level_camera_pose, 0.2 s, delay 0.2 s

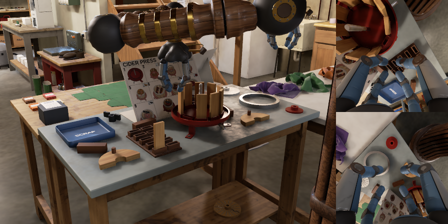R 524 278 1616, 0 100 0, -78 0 -63, 70, tips 0 -45 179, 44 0 179, 0 44 179, -44 0 179. L 22 389 1329, 0 100 0, 65 0 -76, 37, tips 0 28 178, 28 0 179, 0 -28 179, -29 0 179. Camera 605, 0 35 94, 100 1 0
R631569654500600500422500437070t500500500i500500500m500500500r500500500 L506597582500600500565500424037t500500500i500500500m500500500r500500500

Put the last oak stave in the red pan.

Ri500500501m500500501r500500501 L496603557500600500515500401037i501500500r501500500
